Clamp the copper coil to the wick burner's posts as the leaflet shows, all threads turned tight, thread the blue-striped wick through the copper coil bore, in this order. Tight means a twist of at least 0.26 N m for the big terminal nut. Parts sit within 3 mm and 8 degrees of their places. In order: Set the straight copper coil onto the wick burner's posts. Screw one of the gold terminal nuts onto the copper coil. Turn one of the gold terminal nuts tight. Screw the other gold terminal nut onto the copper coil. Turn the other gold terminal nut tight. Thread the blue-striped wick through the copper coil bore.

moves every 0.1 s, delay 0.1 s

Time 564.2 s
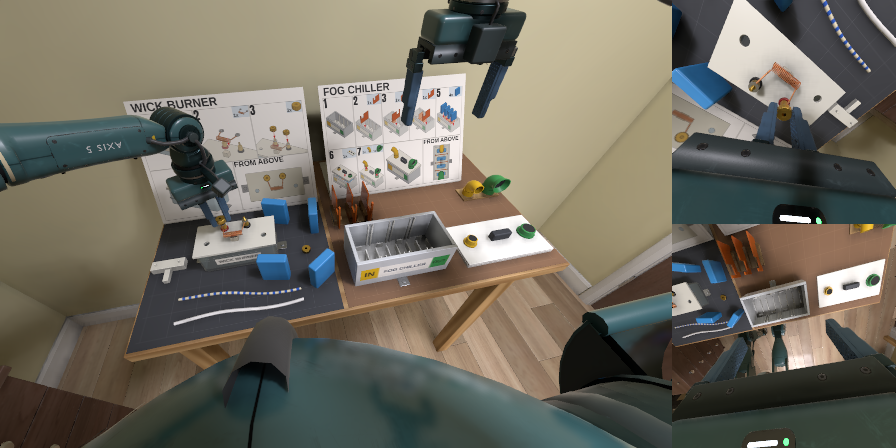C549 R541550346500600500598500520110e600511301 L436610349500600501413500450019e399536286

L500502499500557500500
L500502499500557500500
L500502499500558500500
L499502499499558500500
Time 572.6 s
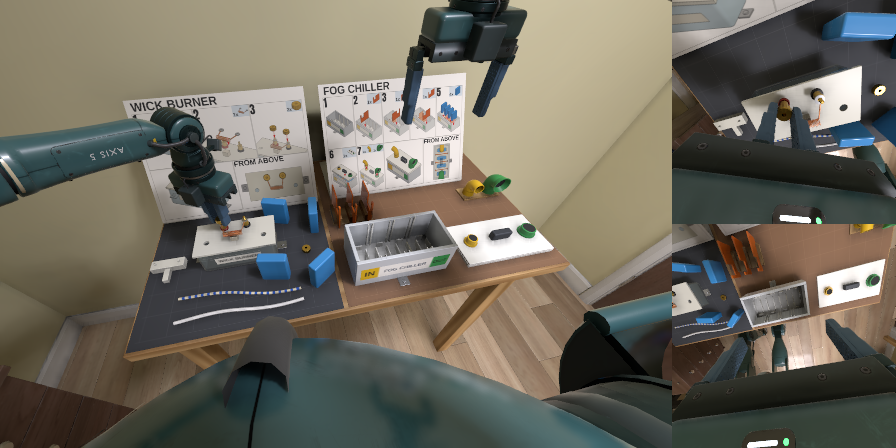C549 R541550346500600500598500520110e599510301 L436610348500600500597500475020e398541285

L500500500500452500500
L500500500500447500500
L500500500500444500500
L500500500500444500500
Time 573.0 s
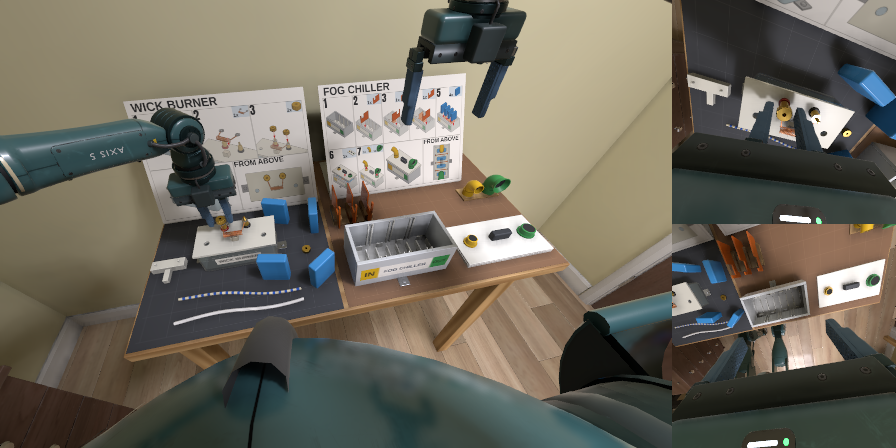C549 R541550346500600500598500520110e599511301 L436611348500600500593500538029e398540285

L500500500500444500500
Re500500500 L500500500500444500500e501495501
L500500500500444500500
L500499500500445500500
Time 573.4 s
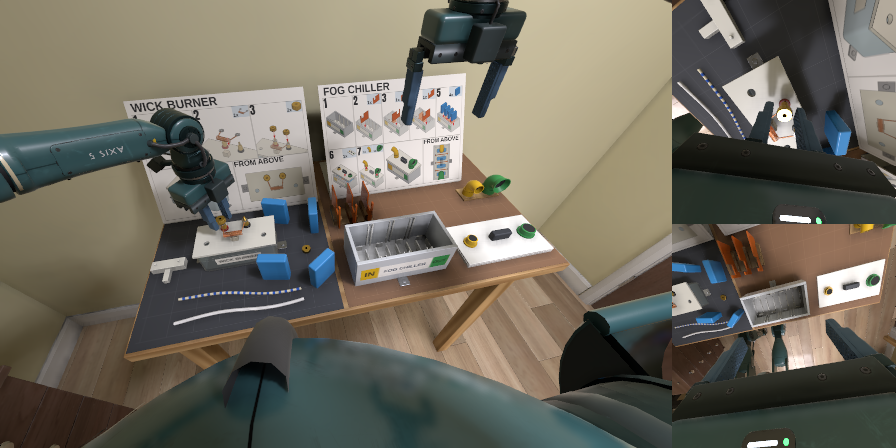C549 R541550346500600500598500520110e600511301 L436611348500600500537500593029e398540285

L500500500500445501500
L500500500500444501500
L500500500500444500500
L500500500500444500500
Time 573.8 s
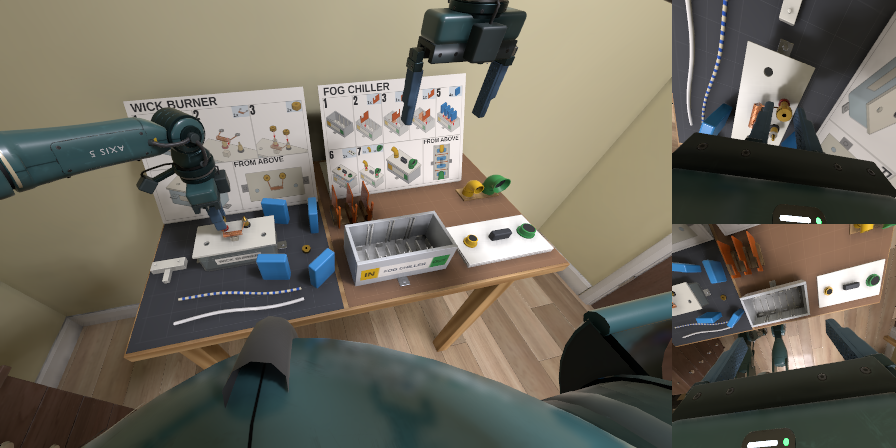C549 R541550346500600500598500520110e599511301 L437611348500600500459500591029e399539286

L499500500500444500500
L500500500500445500500e501494500
L500500500500445500500
L501499500500444501500
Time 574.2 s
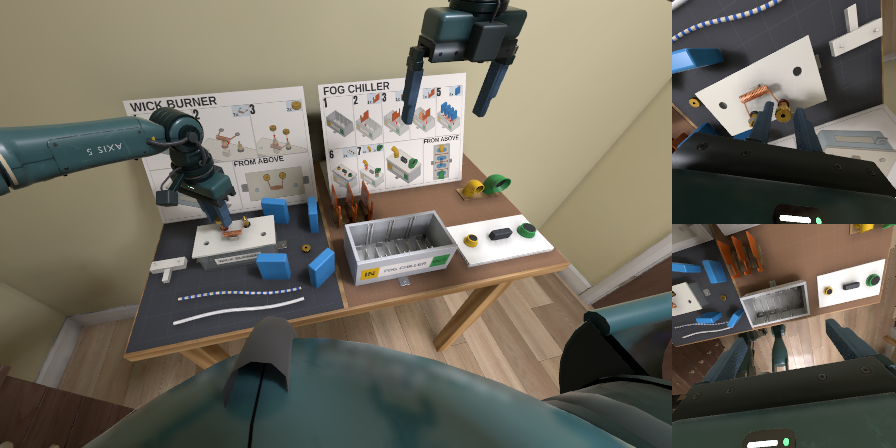C549 R541550346500600500598500520110e599510301 L436610348500600500406500535029e399537286

L500500500500444501500
R500500500 L500500500500444500500
L500500500500445500500
L500500500500445500500
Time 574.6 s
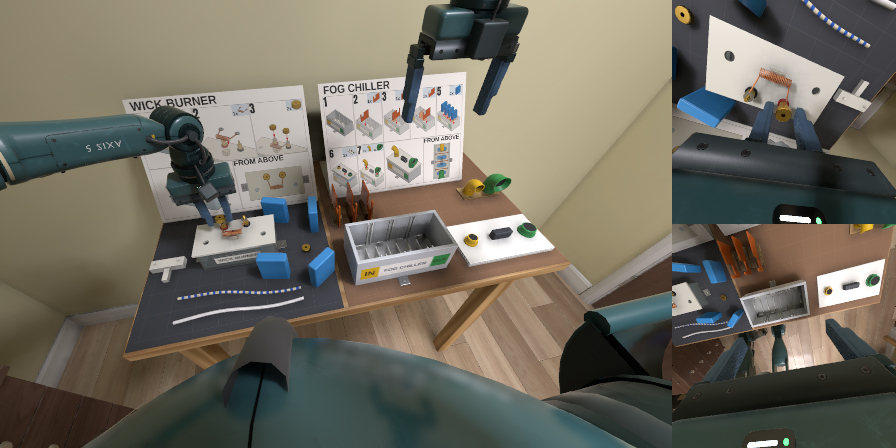C549 R541549346500600500598500520110e599510301 L436610348500600500415500448029e399535286

L500500500500444500500
L500500500500444500500
L500500500500444501500
L500500500500445501500
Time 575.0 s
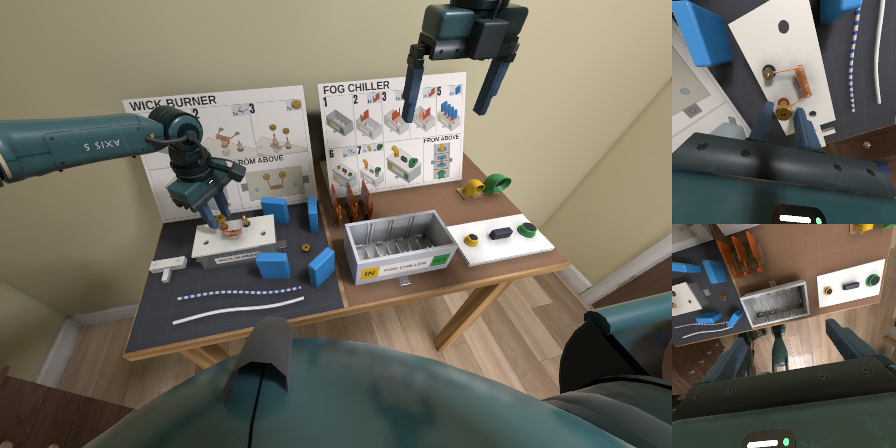C549 R541549346500600500598500520110e599510301 L436610348500600500478500402029e400534286

L501500500500449500500e502494501
L500500500500459500480
L500500500500490500500
L500500500500524500500
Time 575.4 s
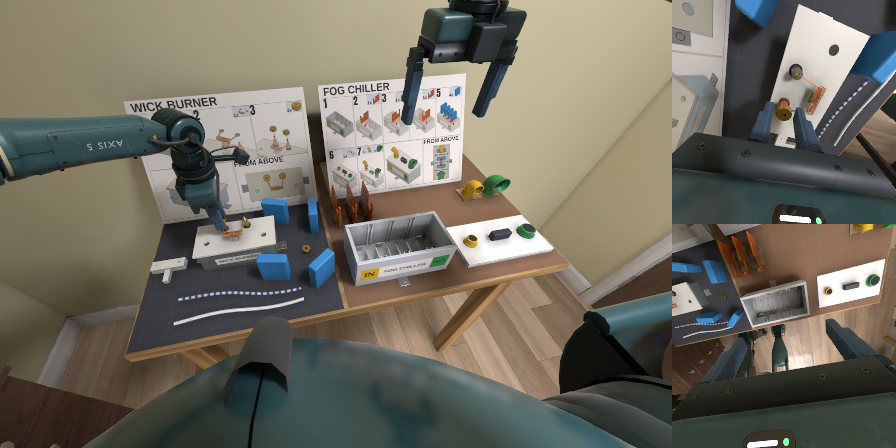C549 R541550346500600500598500520110e600511301 L436611348500600500528500404020e400534286

L500500500500546500500
L500500500500553500500
L500500499500555500500
L500500499500556500500
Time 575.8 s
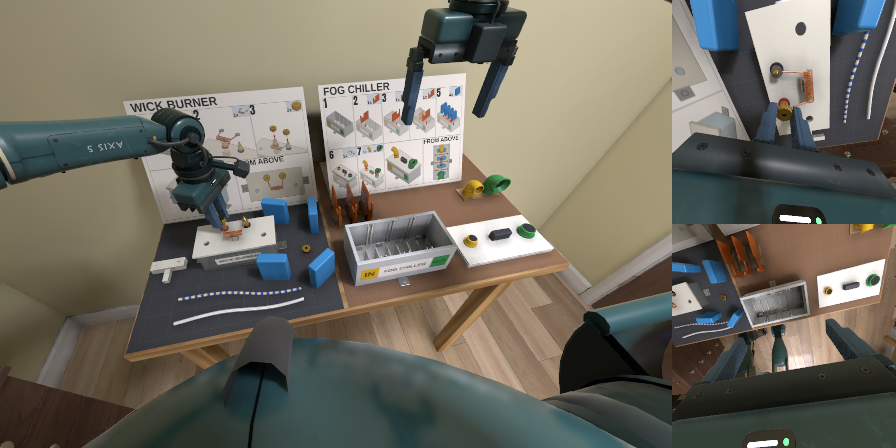C549 R541550346500600500598500520110e600511300 L436611348500600500459500409019e400535286

L500500499499556500500
L500500499499556500500
L500500499499556500500
L500500499500556500500e499500499
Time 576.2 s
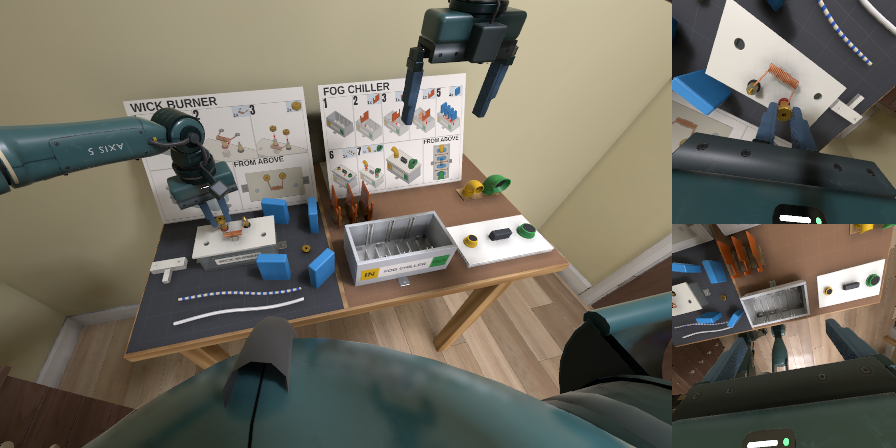C549 R541550346500600500598500520110e600511300 L436611349500600500410500457019e399537286

L500500499500556500500
L500500499499556500500
L500500499499556500500
L499500499499555500500
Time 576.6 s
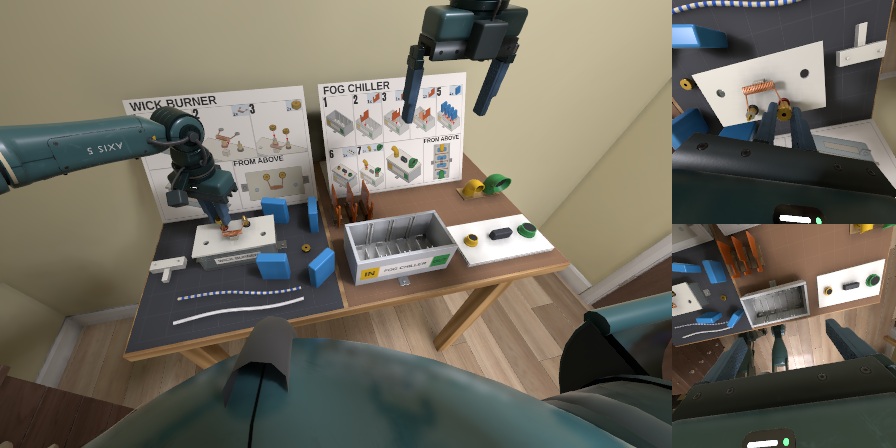C549 R541550346500600500598500520110e599510300 L437610349500600500410500544019e399537286

L499500499500555500500
L499500499500556500500
L499500499499556500500e501499501
L499500499499556500500
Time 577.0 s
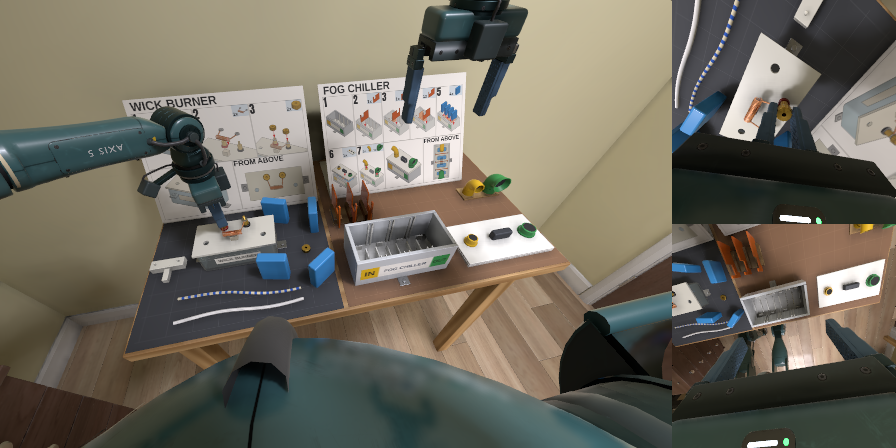C549 R541550346500600500598500520110e599511300 L437611349500600500469500595019e399539286

L499500499500556500500
L499500499500555500500
L499500499500555500500
L499500499499556500500
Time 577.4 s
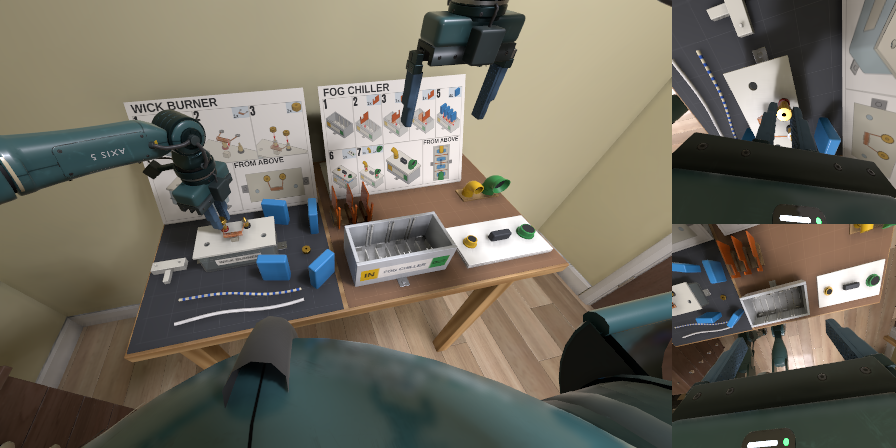C549 R541551346500600500598500520110e600511301 L437611348500600500537500593019e398540285

L499499500499556500500
L499499500500556500500
L499499500500555500500
L499499500500555500500
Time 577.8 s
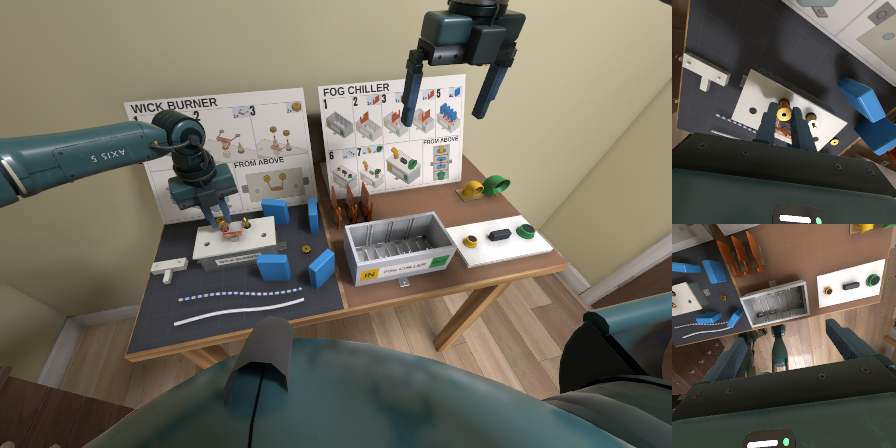C549 R541551346500600500598500520110e600511301 L437611348500600500593500537019e398541285

L499499500500551500500
L500499500500544500500
L500499500500527500500
L500499500500511500500
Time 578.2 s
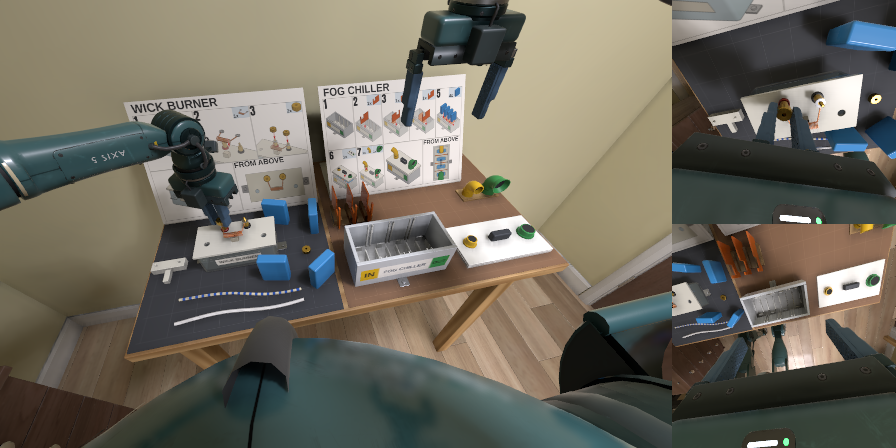C549 R541551346500600500598500520110e600511301 L436611348500600500595500469019e398542285

hold
hold
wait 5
L500498500500482500510e500495501
L500498500500464500500
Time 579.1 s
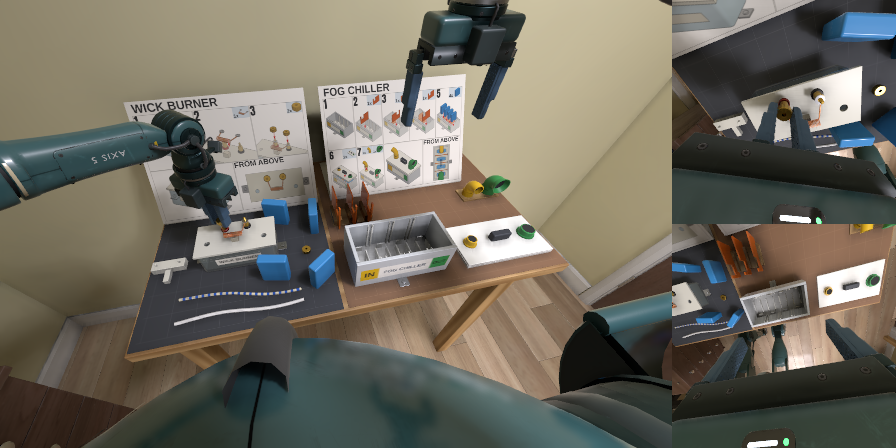C549 R541551346500600500598500520110e600511301 L436611348500600500595500469019e398541285

L500499499500452500500
L500501499499447500500
L499501500500444500500
L500500500500444500500
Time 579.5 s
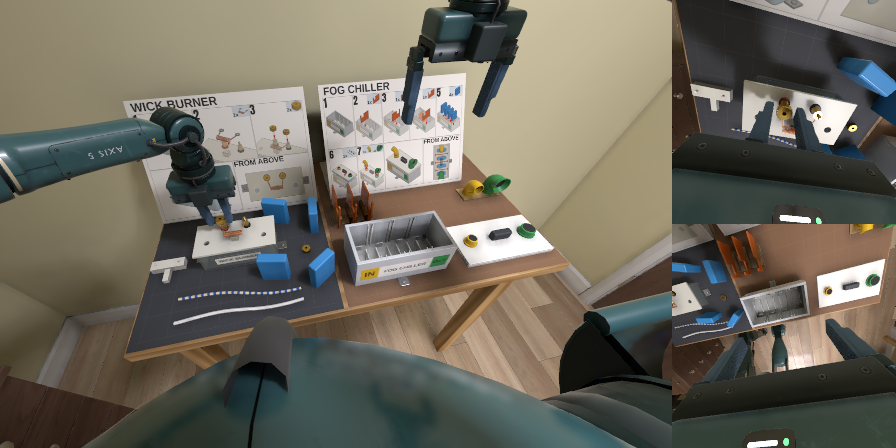C549 R541550346500600500598500520110e600511301 L436610348500600500596500528029e398540285

L500500500500445500500
Re500500500 L500500500500445500500e501496501
L500500500500444500500
L500500500500444500500
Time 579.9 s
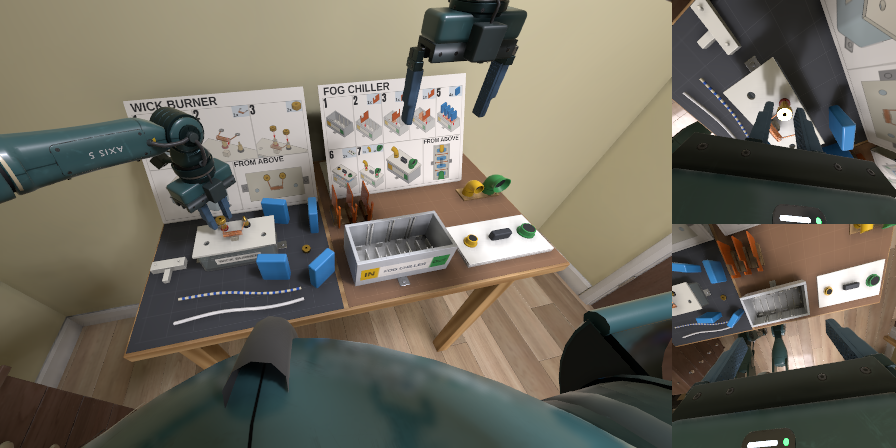C549 R541550346500600500598500520110e600511301 L436610348500600500538500593029e398539285

L500500500500444500500
L500500500500444500500
L500500500500444500500
L500500500500444501500
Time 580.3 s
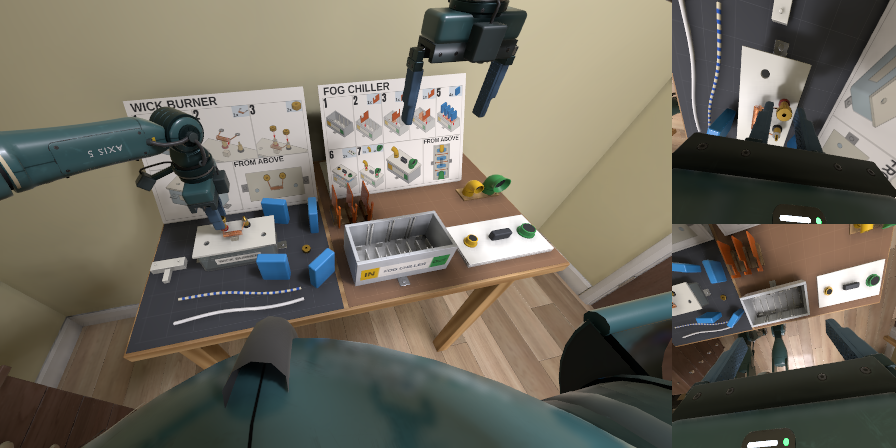C549 R541550346500600500598500520110e600511301 L436610348500600500469500595029e399539286

L500500500500445501500e502494501
L500500500500445500500
L500500500500444500500
L499500500500444500500
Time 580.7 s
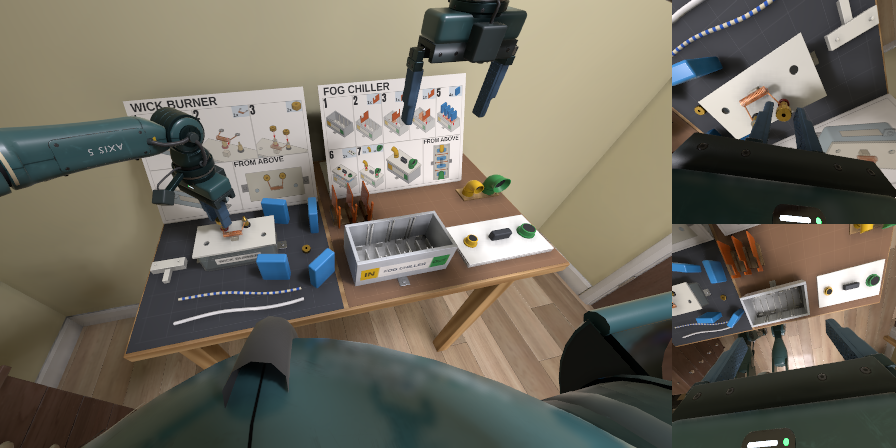C549 R541550346500600500598500520110e599511301 L436610348500600500410500544029e399537286

L500500500500444500500
L500500500500444500500
L500500500500444501500
L500500500500445501500e502495501
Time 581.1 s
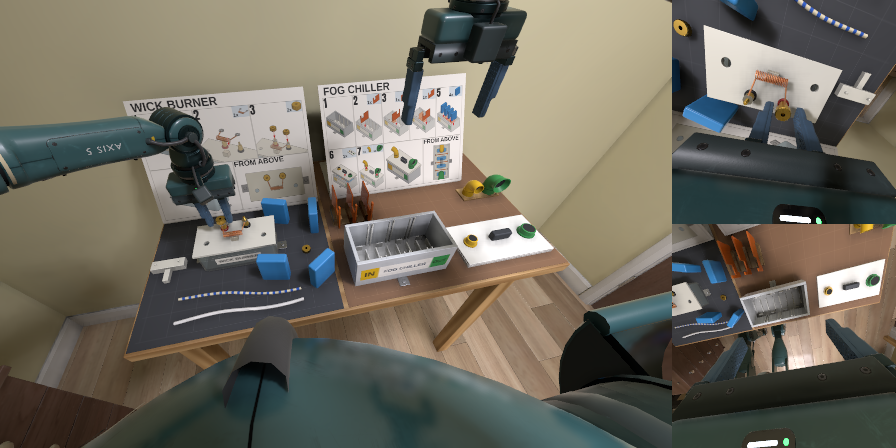C549 R541550346500600500598500520110e600511301 L436610348500600500406500466029e399537286

L501500500500445500500
L501500500500444500500
L500499500500444500500
L500499500500445500500
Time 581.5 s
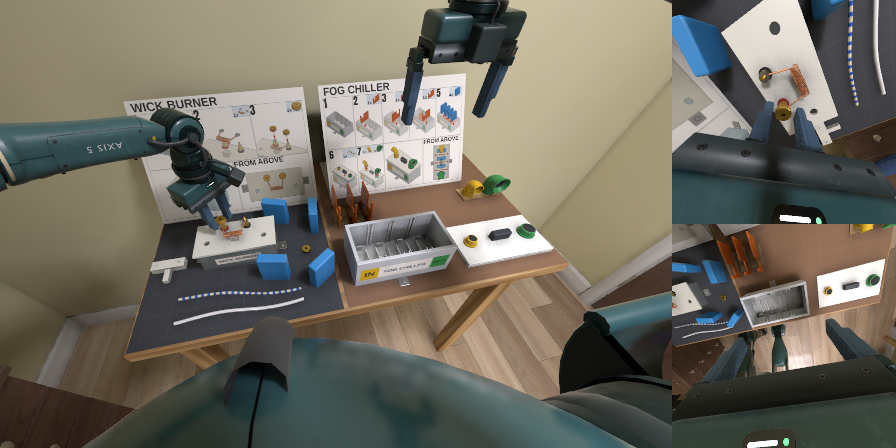C549 R541550346500600500598500520110e600511301 L436611348500600500469500405029e400535286

L500500500500449500500e502495501
L500501500500459500480
L500500500500490500500
L500499500500524500500
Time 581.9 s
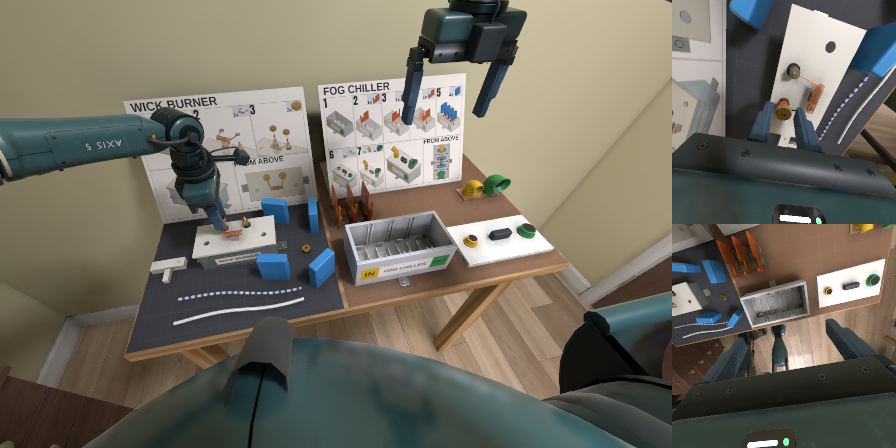C549 R541550346500600500598500520110e600511301 L436610348500600500529500404028e400533286

L500500500500546500500
L500500499500553500500
L500500499500555500500
L500500499500556500500
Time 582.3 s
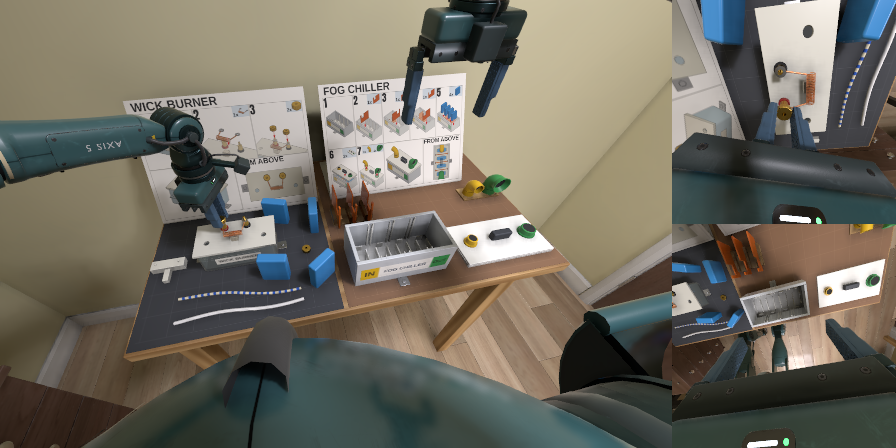C549 R541550346500600500598500520110e599510300 L436610348500600500478500402019e399535286

L500500499500556500500
L500500499500556500500e499500499
L500500499500556500500
L500500499500556500500
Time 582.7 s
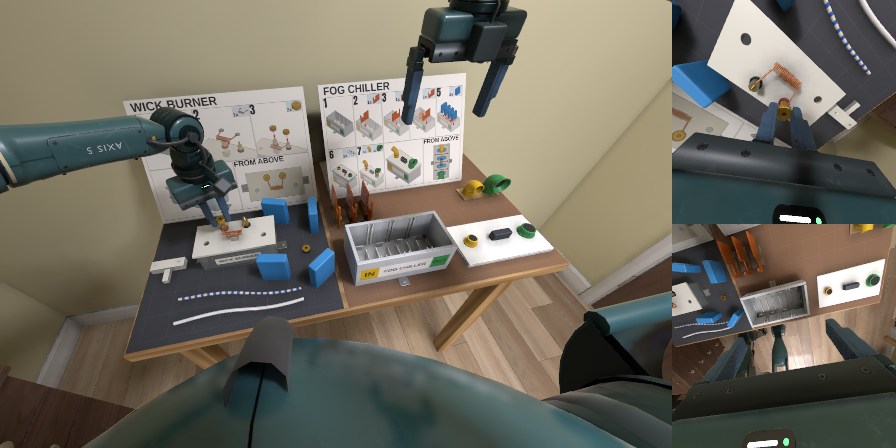C549 R541550346500600500598500520110e599510300 L436610349500600500415500448019e399536286

L500499499499556500500
L499499499499556500500
L499499499500556500500
L499499499500555500500
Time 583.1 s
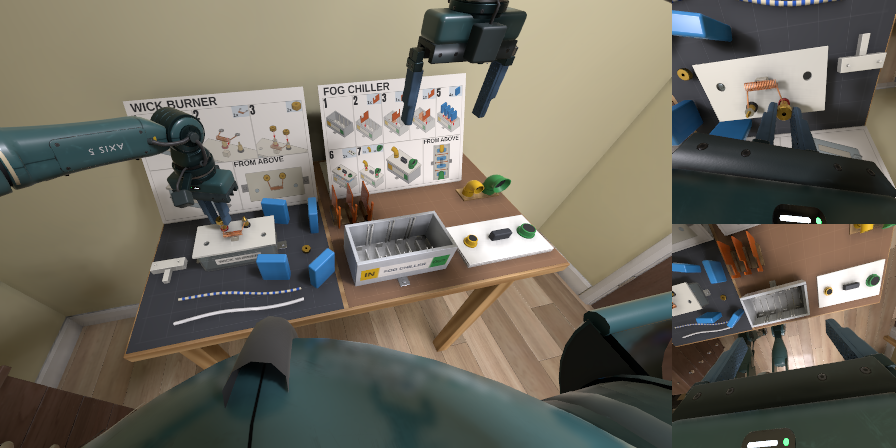C549 R541550346500600500598500520110e600511300 L437611349500600500403500525019e399538286

L499499499500555500500
L499499499500556500500
L499499499500556500500e500498500
L499499499500556500500
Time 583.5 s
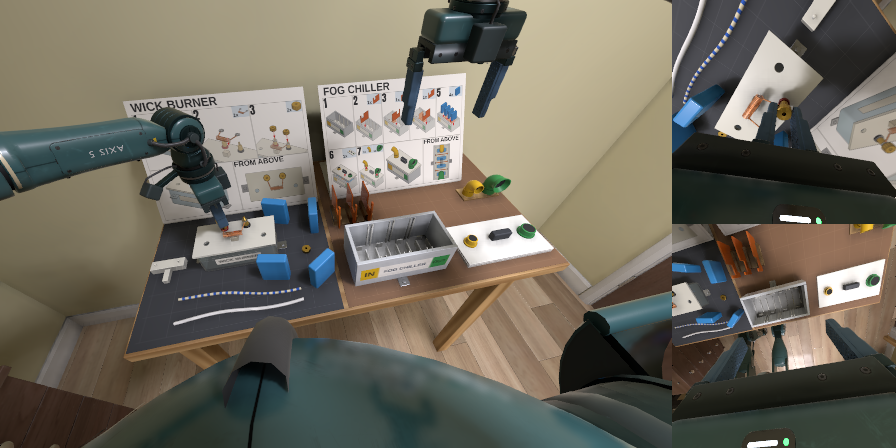C549 R541550346500600500598500520110e600511300 L437611348500600500451500587019e399539285

L499499499500556500500
L499499499500555500500
L499499499500555500500
L499499499500556500500
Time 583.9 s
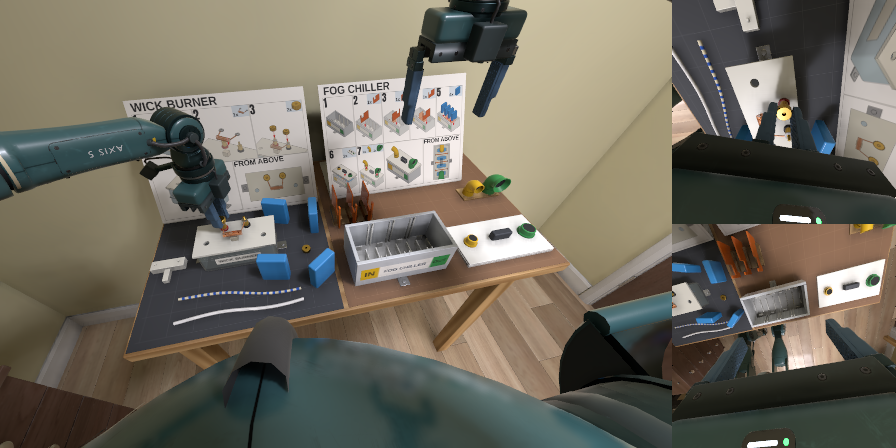C549 R541550346500600500598500520110e599510300 L437610348500600500528500596019e398539285

L499499499500556500500
L499499500500556500500
L499499500500556500500
L499499500500555500500
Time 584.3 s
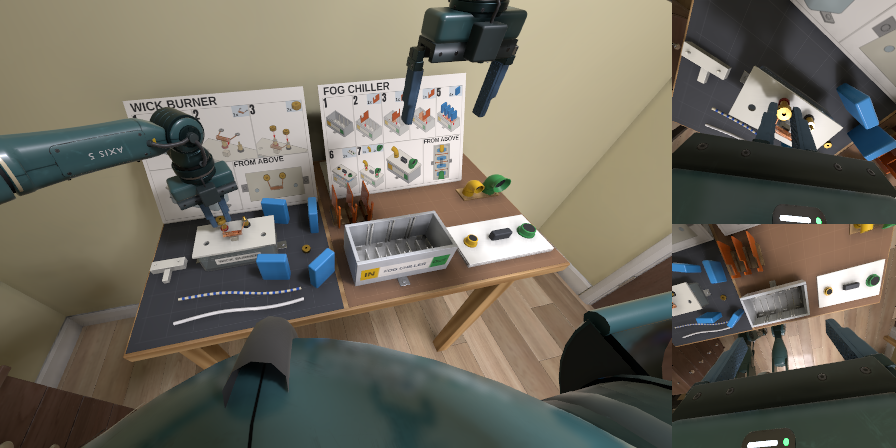C549 R541550346500600500598500520110e599511300 L437610348500600500593500537019e398541285

L499499500500551500500e500498501
L499499500500544500500
L500499500500527500500
hold
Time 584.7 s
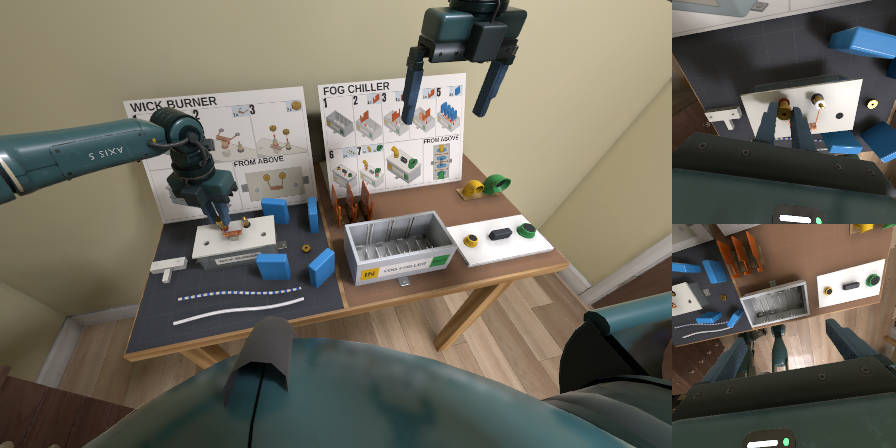C549 R541550346500600500598500520110e599511300 L436610348500600500596500471019e398540285

L500499500500502500500
hold
hold
L500499500500482500510
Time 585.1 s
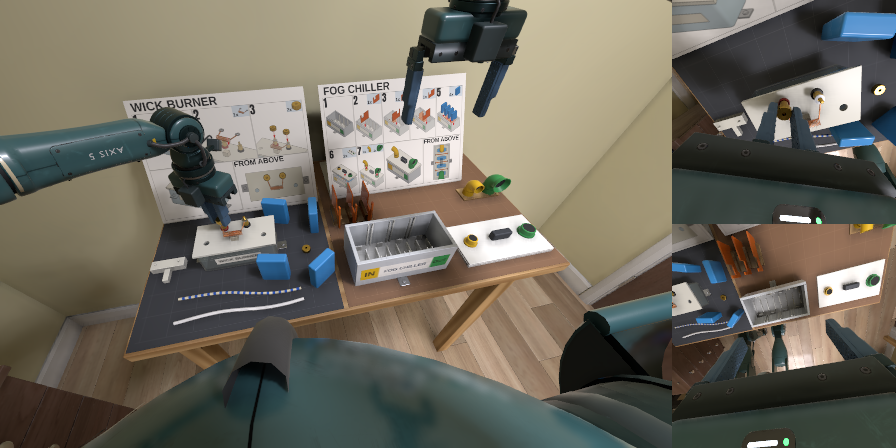C549 R541550346500600500598500520110e599511300 L436610348500600500594500467019e398540285

L500499500500463500500
L500500500500451500500
L500500499500447500500
L500500499500445500500
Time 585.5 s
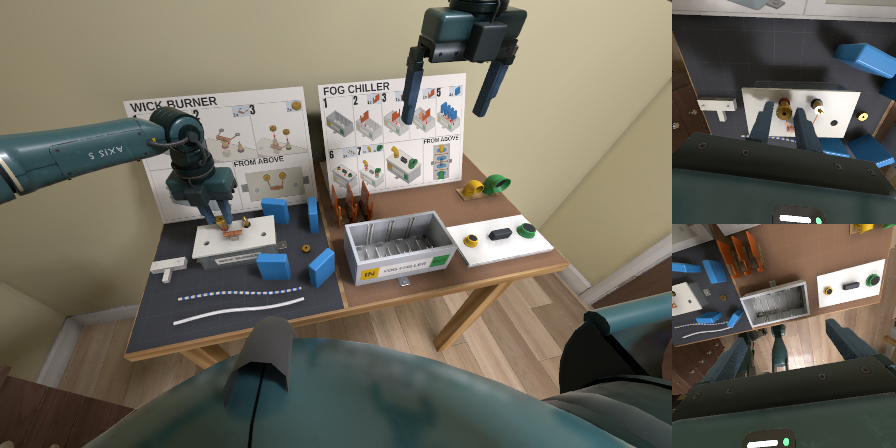C549 R541550346500600500598500520110e599511301 L436610348500600500598500519029e398540285

L500500500500445500500
Re500500500 L500500500500444500500e502496501
L500500500500444500500
L500500500500444500500
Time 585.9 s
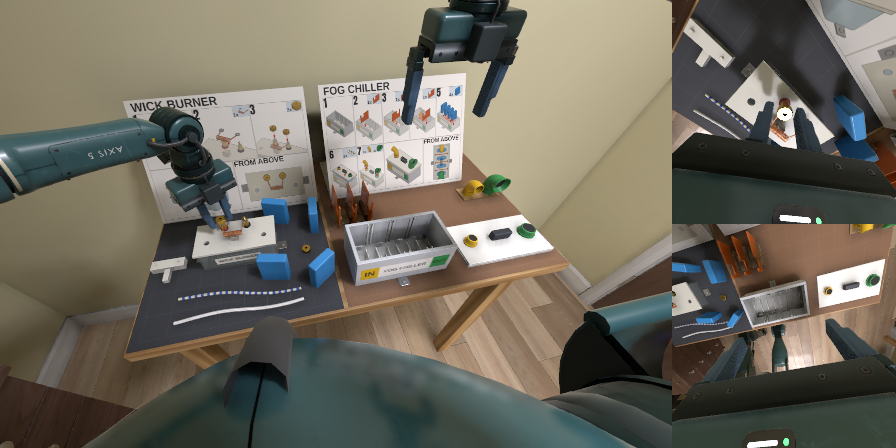C549 R541550346500600500598500520110e600511301 L436610348500600500555500584029e398539285

L500500500500445500500
L500500500500445500500
L500500500500444500500
L500500500500444500500e502496502
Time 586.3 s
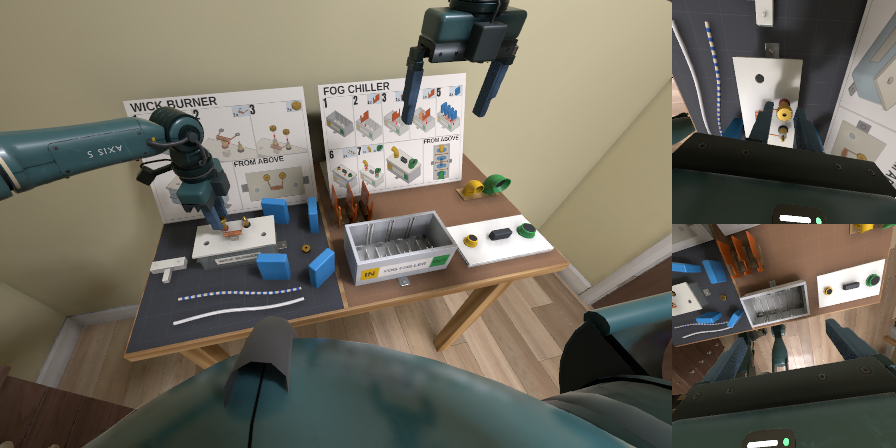C549 R541550346500600500598500520110e600511301 L436610348500600500489500599029e398539285

L500500500500444500500
L500500500500444500500
L500501500500444500500
L500500500500444501500
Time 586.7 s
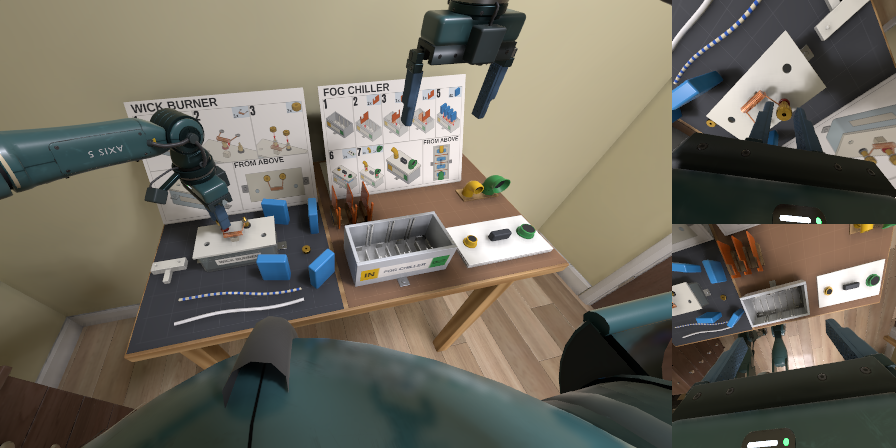C549 R541551346500600500598500520110e600511301 L436611348500600500415500552029e399538286

L500499500500445501500
L500499500500445500500e502496502
L500500500500444500500
L500500500500444500500
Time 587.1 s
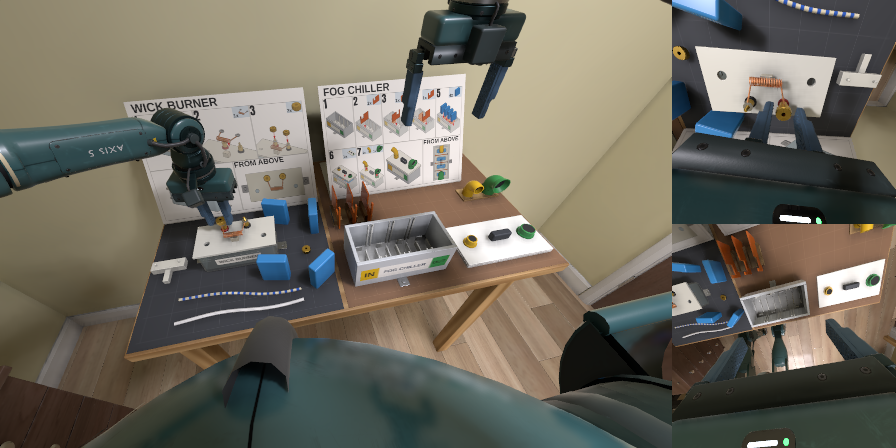C549 R541551346500600500598500520110e600511301 L436611348500600500403500476029e399537286

L500500500500444500500
L500500500500444500500
L500500500500444500500e502494501
L500500500500445500500
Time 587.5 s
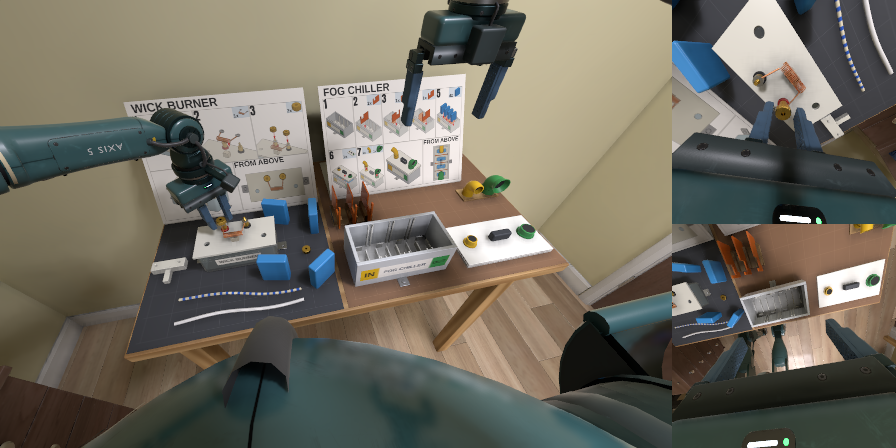C549 R541551346500600500598500520110e600511301 L436611348500600500451500413029e399536286

L500500500500446501500
L500500500500449500500
L500500500500458500480
L500500500500489500500
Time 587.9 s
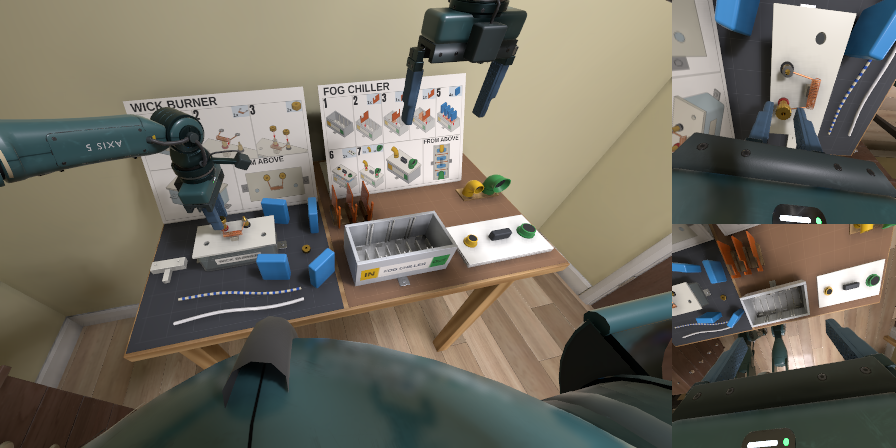C549 R541550346500600500598500520110e599511301 L436610348500600500523500403029e400534286

L500500500500523500500
L500500500500544500500
L500500500500551500500
L500500499499553500500
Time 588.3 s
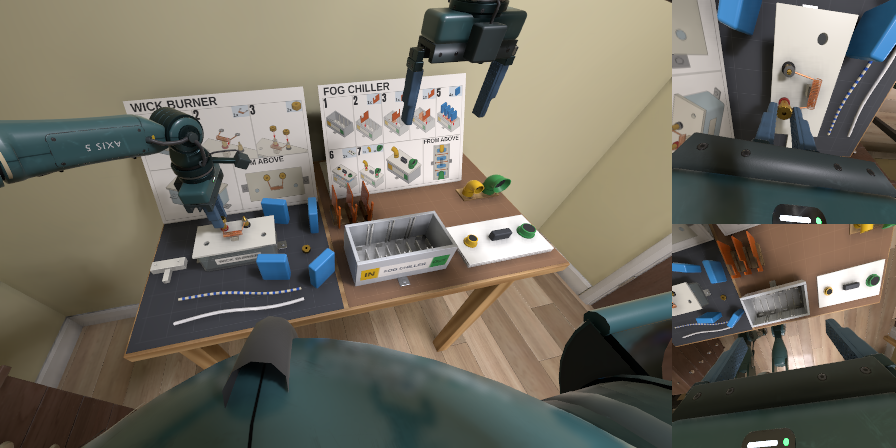C549 R541550346500600500598500520110e600511300 L436610348500600500490500401020e399535286

L500500499499554500500
L500500499500554500500
L500500499500554500500e499500499
L500500499499554500500
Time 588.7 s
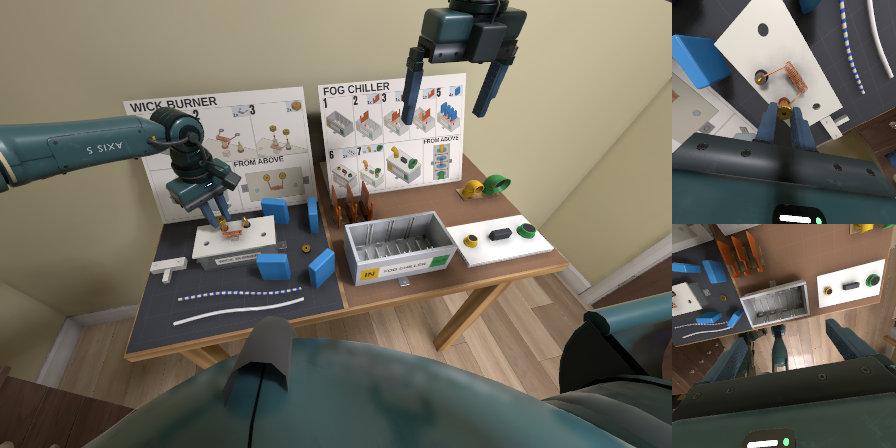C549 R541550346500600500598500520110e600511300 L436610349500600501423500436020e399536286

L500500498499554500500
L500500498500553500500
L500500498500553500500
L499500498499554500500
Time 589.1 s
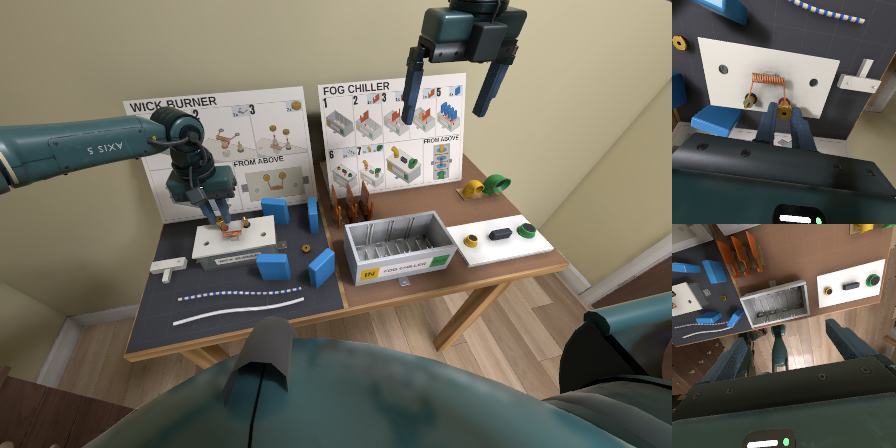C549 R541550346500600500598500520110e599510300 L437610349500600501400500507020e399537285

L499500498499554500500
L499500498499553500500
L499500498499553500500e501499501
L499500498499554500500
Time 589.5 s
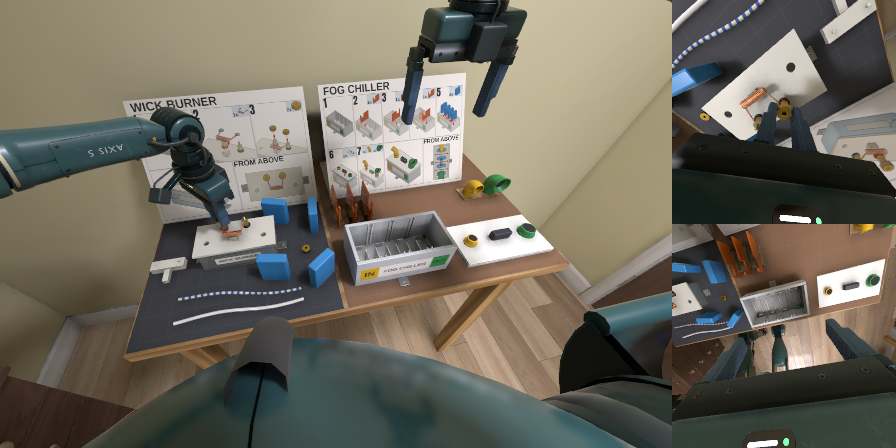C549 R541550346500600500598500520110e599510300 L437610349500600500427500568020e399538285

L499500499500554500500
L498500499500553500500
L498500499500553500500
L498500499500554500500
